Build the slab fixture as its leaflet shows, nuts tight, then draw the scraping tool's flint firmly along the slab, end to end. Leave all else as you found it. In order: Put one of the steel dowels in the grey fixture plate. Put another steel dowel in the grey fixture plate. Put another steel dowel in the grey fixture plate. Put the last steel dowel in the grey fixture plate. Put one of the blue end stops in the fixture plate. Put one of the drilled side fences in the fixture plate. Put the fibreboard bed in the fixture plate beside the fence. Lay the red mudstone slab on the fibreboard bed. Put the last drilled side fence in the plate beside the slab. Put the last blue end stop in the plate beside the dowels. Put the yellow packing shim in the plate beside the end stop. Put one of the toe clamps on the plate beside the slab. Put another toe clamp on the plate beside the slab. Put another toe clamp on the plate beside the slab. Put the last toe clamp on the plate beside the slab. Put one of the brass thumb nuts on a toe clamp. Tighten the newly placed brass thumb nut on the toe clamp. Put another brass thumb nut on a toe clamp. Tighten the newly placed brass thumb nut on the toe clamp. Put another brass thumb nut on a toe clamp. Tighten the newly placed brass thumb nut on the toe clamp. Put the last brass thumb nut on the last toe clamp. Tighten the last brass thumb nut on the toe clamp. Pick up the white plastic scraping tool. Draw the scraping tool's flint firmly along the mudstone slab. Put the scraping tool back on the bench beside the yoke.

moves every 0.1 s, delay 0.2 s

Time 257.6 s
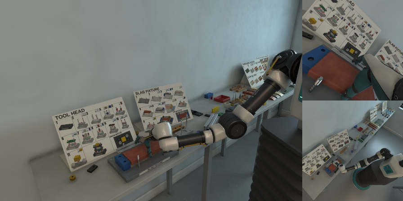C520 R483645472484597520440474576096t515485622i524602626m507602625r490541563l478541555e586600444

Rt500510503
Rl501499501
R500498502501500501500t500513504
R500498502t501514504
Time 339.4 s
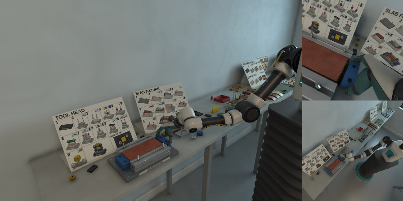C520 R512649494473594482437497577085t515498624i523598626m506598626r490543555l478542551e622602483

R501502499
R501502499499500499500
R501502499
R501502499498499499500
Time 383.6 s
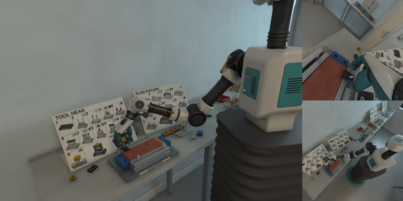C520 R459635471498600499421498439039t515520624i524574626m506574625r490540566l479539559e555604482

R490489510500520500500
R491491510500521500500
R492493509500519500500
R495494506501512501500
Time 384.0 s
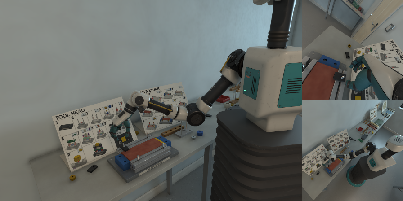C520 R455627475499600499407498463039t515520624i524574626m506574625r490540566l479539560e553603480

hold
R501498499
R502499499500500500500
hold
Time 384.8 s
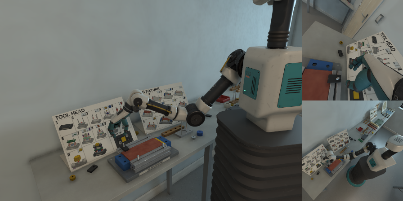C520 R453626478498600499403498477039t515520624i524574626m506574625r490540566l479539560e552602479

B518529484
B524538480
B530545475
B533551472
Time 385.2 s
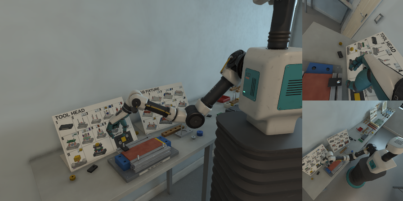C520 R451626474498600499402498480039t515520624i524574626m506574625r490540566l479539560e550602473

B536555470
B537557469
B538557468
B537556468
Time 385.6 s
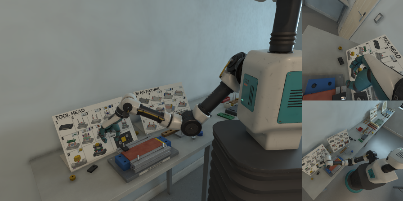C520 R443626463498600500401498488039t515520624i524574626m506574625r490540566l479539560e543602456

B535553471
B531548474
B527542477
B522533481
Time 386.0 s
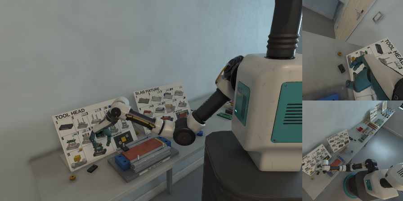C520 R434626453498600500400498496039t515520624i524574626m506574625r490540566l479539560e533602437

B516524486
B509514492
hold
hold
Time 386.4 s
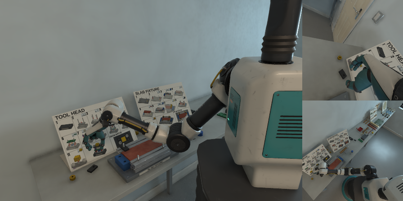C520 R429626448498600500400498502039t515520624i524574626m506574625r490540566l479539560e526602426

hold
hold
hold
hold
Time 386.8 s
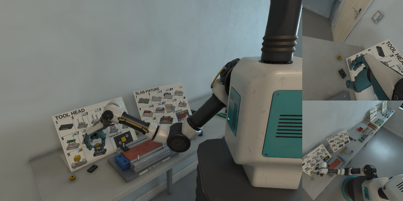C520 R430626449498600500400498502039t515520624i524574626m506574625r490540566l479539560e526603425

hold
hold
hold
hold
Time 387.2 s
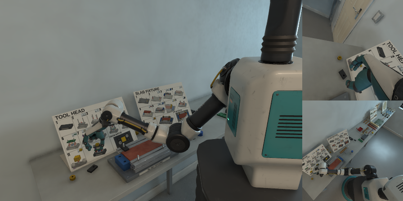C520 R429626448498600500400498502039t515520624i524574626m506574625r490540566l479539560e525602425

hold
R495509501500507500500
R489519503500514500500
R486526504500519500500
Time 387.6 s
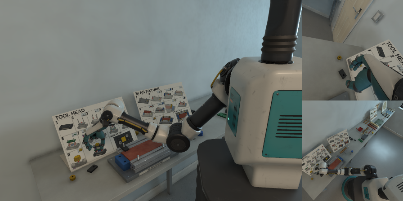C520 R428627449498600500400498504039t515520624i524574626m506574625r490540566l479539560e525602425

R486525504501519500500
R487526504501519500500
R487527504500519500500
R489526504500516501500
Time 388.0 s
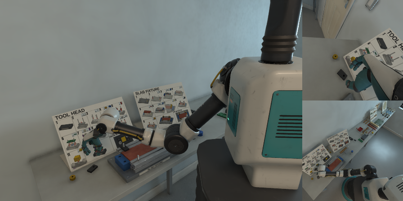C520 R423638451499600500404499529039t515520624i524574626m506574625r490540566l479539560e522601419

R492526502501512501500
R496516501501507501500
R499506499
hold
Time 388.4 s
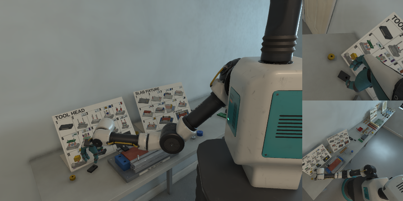C520 R419648452499600501411499545039t515520624i524574626m506574625r490540566l479539560e518598417

hold
hold
R501510499
R501521499
R501525498500501499500
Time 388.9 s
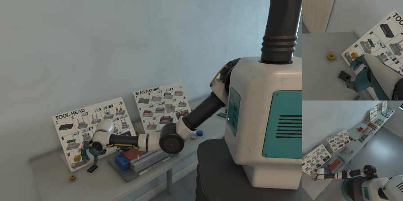C520 R419648452498600501411498546039t515520624i524574626m506574625r490540566l479539560e518598417

R501518498
R501509498
R502503499
hold
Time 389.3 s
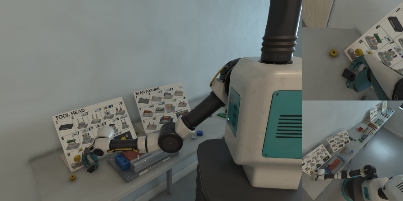C520 R419657452499600501411499546039t515520624i524574626m506574625r490540566l479539560e517597417

hold
Rt500506500i500494500m500495500
hold
Ri500494500
Rt500505500i500494500m500495500
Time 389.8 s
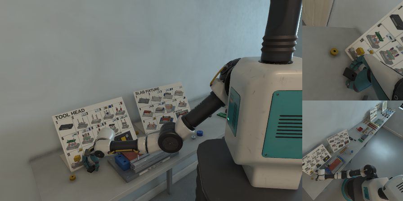C520 R419658452499600501411499546038t515521624i524573626m506573625r490540566l479539560e517597417

Rt500504500i500494500m500495500
Rt500504500i500496500m500495500
Rt500503499i499497499m500500499
Rt501508498i499495499m500498499r500500499l500500499
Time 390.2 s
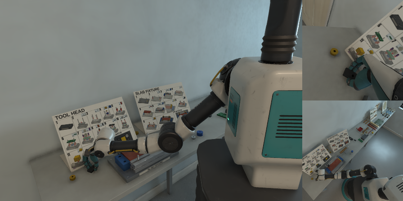C520 R419658452499600501411499546026t515526625i524566626m506567625r490540566l479539560e517597417

Rt501513497i499493498m500496498r500500497l501500497
Rt501514496m500495498
Rt501514496i499492497m500494498r500500497
Rr500500497l501500498
Rl500500498
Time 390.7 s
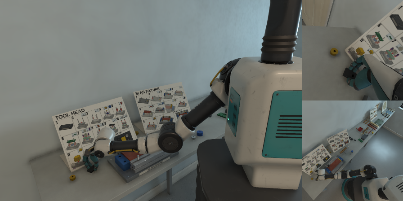C520 R419658452499600501411499547023t515527624i524565626m506566625r490540562l479539557e517597417

Rr500500497l500500498
Rr500500497l500500498
hold
Rr500501498l500501498
R501495499
R502483497500496500500
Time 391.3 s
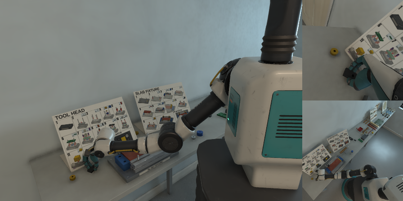C520 R419658452499600501411499547023t515527624i524565625m506566625r491540559l479539553e517597417

R504470494500492500500r499501499l500501499
R506466492501487501500
R508469490500484500500
R509472489500483500500t502514497r500501499l500501499
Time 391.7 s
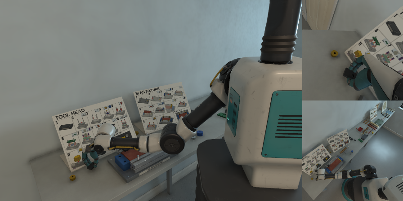C520 R420651451499600501409499540023t515527624i524565625m506566625r490541557l478541552e519599417

R508472488500482500500
R508473488500482500500
R508473489500482500500
R508474489500482500500
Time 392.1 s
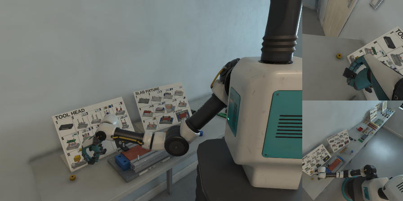C520 R423641447498600501402498518023t515527624i524565625m506566625r490542556l478542551e523602418

R508474489500482499500
R508473489500482499500
R508474489499484500500
R506482492499489500500
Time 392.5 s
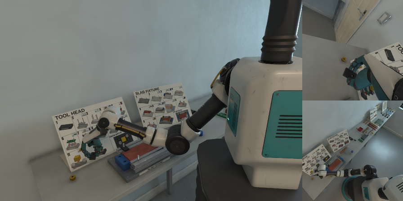C520 R426631443498600501400498493023t515527624i524565625m506566625r490542556l478542551e524602421

hold
hold
hold
hold
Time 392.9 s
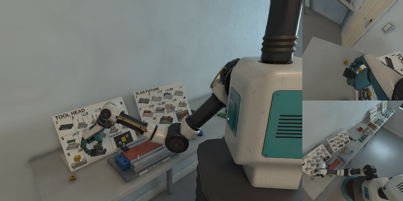C520 R428626441498600500402498480023t515527624i524565625m506566625r490542556l478542551e524602423

B499498498
B498492491
B495483482
B492473473
B489466466
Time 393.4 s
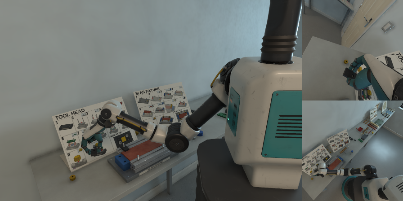C520 R429626443499600500402499482023t515527624i524565625m506566625r490542556l478542551e525602425

R503498503 B487461460
B486458456
B486458457
B486460459
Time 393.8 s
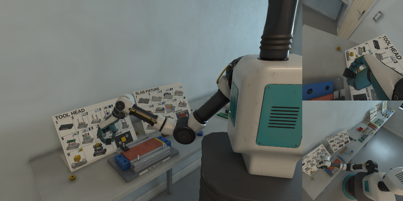C520 R443626469499600500400499491023t515527624i524565625m506566625r490542556l478542551e537602442

B488465463
B491471469
B493479478
B496488488
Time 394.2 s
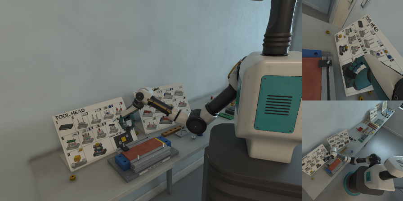C520 R465626499498600500400498503023t515527625i524565625m506566625r490542556l478542551e554602460

hold
hold
hold
hold
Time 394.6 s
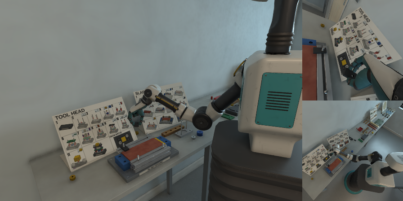C520 R474626508498600500400498507023t515527625i524565625m506566625r490542556l478542551e561601466

hold
hold
hold
hold
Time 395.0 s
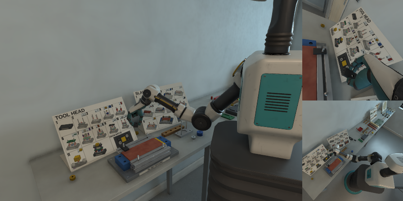C520 R473626508499600500400499507023t515527625i524565625m506566625r490542556l478542551e561601466

hold
R505497495500493500500
R511497492500486500500
R514497490500482500500
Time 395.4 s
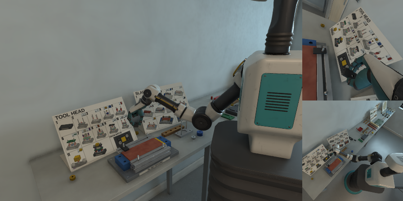C520 R473626508499600500400499507023t515527625i524565625m506566625r490542556l478542551e561601466

R514496489500482500500
R513496489500482500500
R513497489500482500500
R513497489500482500500
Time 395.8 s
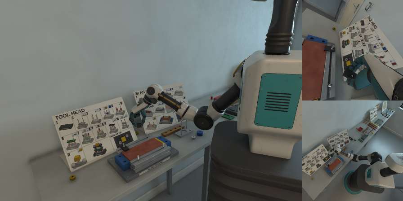C520 R478626505499600500401499486023t515527625i524565625m506566625r490542556l478542551e564602469

R513497489500482500500
R513496490499482500500
R512497490499482500500
R511500490500484500500
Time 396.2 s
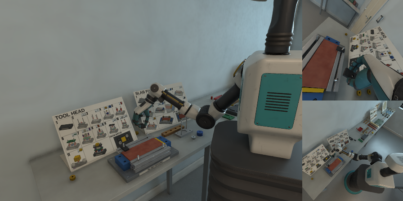C520 R483625502498600500408499462023t515527625i524565625m506566625r490542556l478542551e568603472

R510504491500486500500
R507504494500491499500
R503501497
hold
